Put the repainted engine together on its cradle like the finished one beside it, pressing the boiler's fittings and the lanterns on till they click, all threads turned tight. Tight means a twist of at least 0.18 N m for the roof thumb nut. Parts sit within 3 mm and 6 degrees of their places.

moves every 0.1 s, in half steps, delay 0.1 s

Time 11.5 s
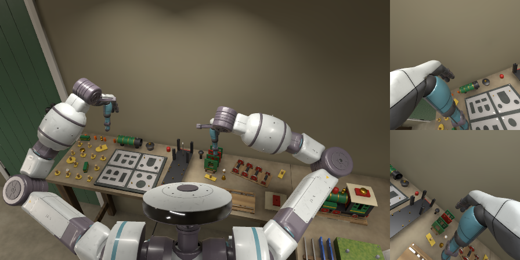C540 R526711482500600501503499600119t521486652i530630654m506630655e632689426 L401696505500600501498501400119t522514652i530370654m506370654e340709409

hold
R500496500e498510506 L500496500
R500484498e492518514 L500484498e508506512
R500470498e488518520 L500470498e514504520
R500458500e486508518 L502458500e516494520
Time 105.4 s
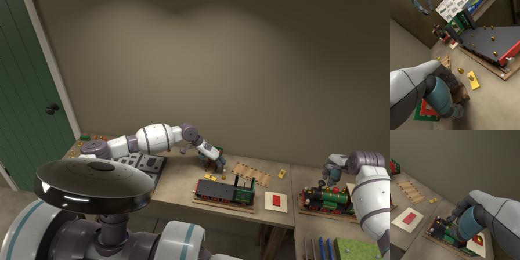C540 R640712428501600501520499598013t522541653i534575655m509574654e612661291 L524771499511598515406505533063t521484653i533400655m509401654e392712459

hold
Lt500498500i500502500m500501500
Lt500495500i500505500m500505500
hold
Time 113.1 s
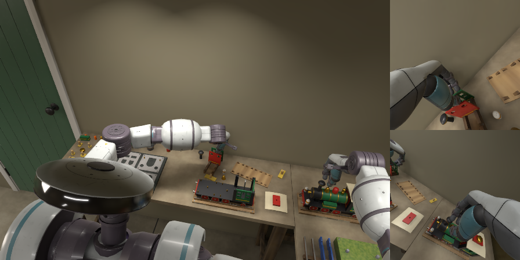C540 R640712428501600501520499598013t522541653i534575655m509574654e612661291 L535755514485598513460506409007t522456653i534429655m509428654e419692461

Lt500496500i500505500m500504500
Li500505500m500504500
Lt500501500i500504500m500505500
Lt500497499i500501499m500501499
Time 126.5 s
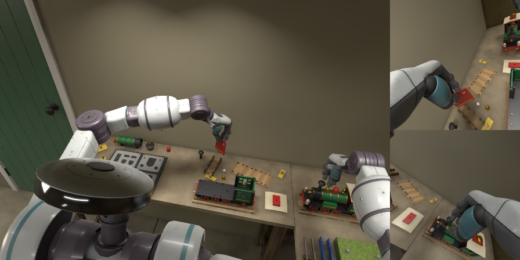C540 R640712428501600501520499598013t522541653i534575655m509574654e612662291 L535715489505600500412504453000t521453653i533433655m509432654e397677464

L544490368500570494500e521526499
L545502370502566493500e533528498
L544508372502558493500e537530497
L540520378500550496500e544536496
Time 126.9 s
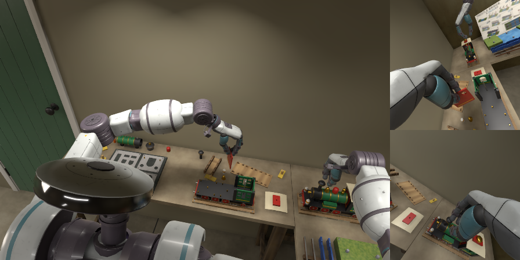C540 R640712428501600501520499598013t522541653i534575655m509574654e612662291 L544714462508600500400508497000t521453653i533433655m509432654e402682464

L530524410501536497500e535532495
L519534444499522498500e522530496
L508526476499512498500
L503516490
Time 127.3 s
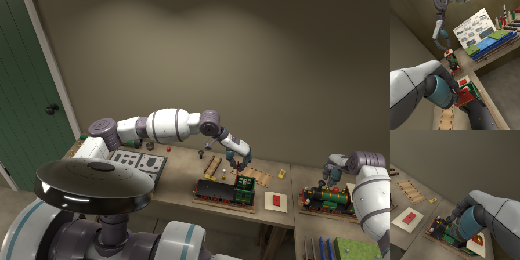C540 R640712428501600501520499598013t522541653i534575655m509574654e612661291 L549719449510600499402510515000t521453653i533433655m509432654e407687463

L500506496
hold
hold
hold
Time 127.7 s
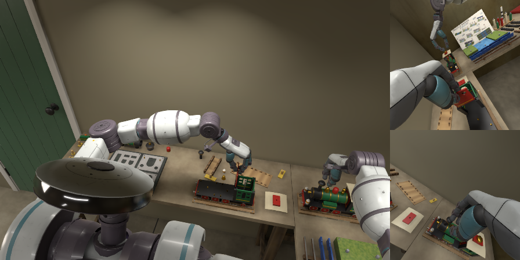C540 R640712428501600501520499598013t522541653i534575655m509574654e612661291 L549720448510599499402510516000t521453653i533433655m509432654e407688463

hold
hold
L501502502497502499500
L501504502496504500500
L501506502
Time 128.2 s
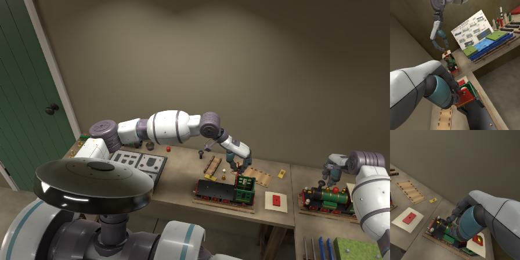C540 R640712428501600501520499598013t522541653i534575655m509574654e612661291 L549721449510599497402511517000t521453653i533433655m509432654e408689463

L503504501
L502506499
L500510500
L500512500
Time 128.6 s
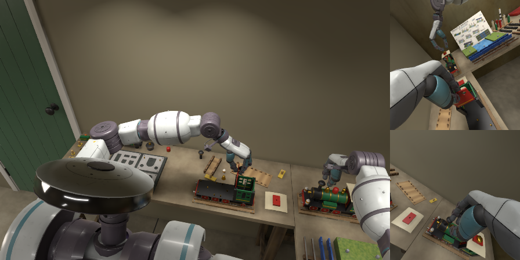C540 R640712428501600501520499598013t522541653i534575655m509574654e612661291 L549722449510599497402511518000t521453653i533433655m509432654e408690463

L500512500
L500512500
L500512500
hold
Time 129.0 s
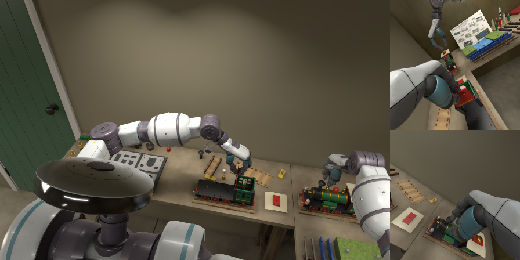C540 R640712428501600501520499598013t522541653i534575655m509574654e612661291 L549725449510599497402511518000t521453653i533433655m509432654e408692463

Lt500491497i499504498
hold
hold
L499512498
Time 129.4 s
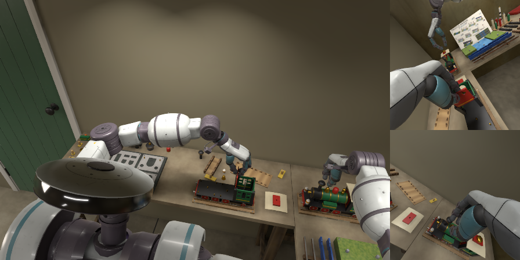C540 R640712428501600501520499598013t522541653i534575655m509574654e612661291 L549725449510599497402511518000t521453652i533433654m509432654e408692463

L499526498
L499540498
L500542500e496518500
L498544501
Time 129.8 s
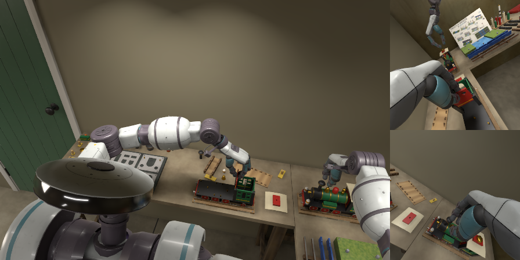C540 R640712428501600501520499598013t522541653i534575655m509574654e612662291 L549732449510599497402511518000t521453652i533433654m509432654e407695462

L498542501
L500538500
L500532500
L500522500
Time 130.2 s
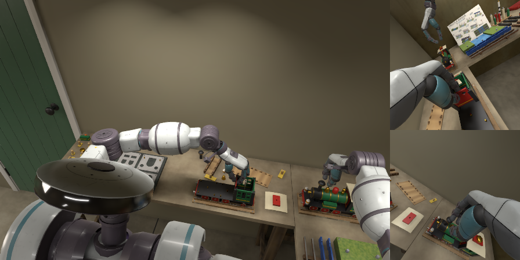C540 R640712428501600501520499598013t522541653i534575655m509574654e612662291 L549739449510599497402511518000t521453652i533433654m509432654e407700462

L500516500
hold
hold
hold
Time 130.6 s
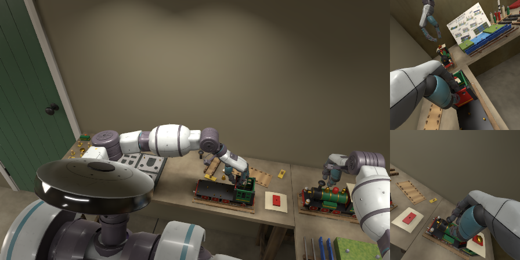C540 R640712428501600501520499598013t522541653i534575655m509574654e612662291 L549741449510599497402511518000t521453652i533433654m509432654e406701462

hold
L500500500t500493498i500503499m500503499
Lt500498500i500501500m500501500
Lt500501500i500499500m500499500
hold
Lt500501500i500499500
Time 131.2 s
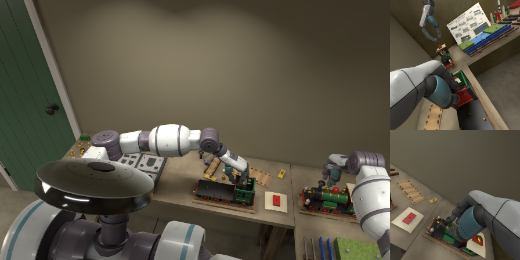C540 R640712428501600501520499598013t522541653i534575655m509574654e612662291 L549741449510599497402511518002t521454653i534432654m509431654e406701462

Li500499500m500499500
Lt500503500i500497500m500497500
Lt500503500i500497500m500496500
Li500496500m500496500
